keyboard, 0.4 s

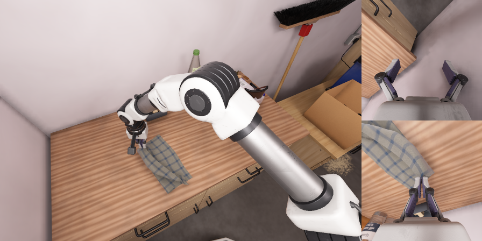R -160 635 350, 0 100 0, -100 0 0, 2. L -348 596 -118, 0 100 0, -32 0 -95, 96. Camera 744, 1 80 60, 100 -1 0

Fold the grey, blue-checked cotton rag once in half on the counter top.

R> d5 r10 w9 e1 z2
